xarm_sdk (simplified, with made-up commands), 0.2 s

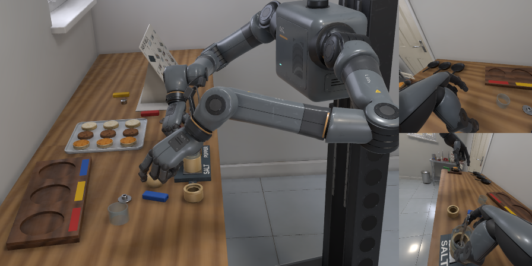R 461 13 945, -32 26 -91, 73 69 -6, 32, tips 17 12 124, 26 76 125, 6 44 63, -13 42 57. L 598 337 1045, 14 -43 -89, -91 -41 5, 44, tips 17 -5 123, 27 -88 125, 6 -44 75, -13 -40 67. Base. Camera 751 1387 1610, -21 -89 -41, -97 25 -6
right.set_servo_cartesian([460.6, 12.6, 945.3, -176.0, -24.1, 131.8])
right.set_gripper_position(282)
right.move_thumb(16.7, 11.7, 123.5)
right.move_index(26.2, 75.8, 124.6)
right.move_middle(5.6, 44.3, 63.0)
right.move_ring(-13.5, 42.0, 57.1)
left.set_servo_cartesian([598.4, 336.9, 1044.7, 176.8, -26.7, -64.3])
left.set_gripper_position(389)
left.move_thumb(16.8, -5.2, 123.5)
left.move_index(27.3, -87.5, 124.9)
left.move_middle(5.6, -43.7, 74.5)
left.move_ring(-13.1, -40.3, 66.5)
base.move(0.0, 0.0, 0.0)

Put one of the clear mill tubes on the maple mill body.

right.set_servo_cartesian([460.9, 12.7, 944.1, -176.0, -24.1, 131.8])
right.set_gripper_position(275)
right.move_thumb(17.2, 11.2, 123.5)
right.move_index(26.2, 75.9, 124.7)
right.move_middle(5.6, 44.4, 63.0)
right.move_ring(-13.2, 41.2, 57.6)
left.set_servo_cartesian([613.6, 322.3, 1028.9, 177.0, -26.6, -68.9])
left.set_gripper_position(393)
left.move_thumb(16.7, -5.3, 123.5)
left.move_index(27.5, -87.7, 124.9)
left.move_middle(5.6, -43.8, 74.7)
left.move_ring(-13.2, -40.3, 66.7)
base.move(-0.1, 0.0, 0.0)
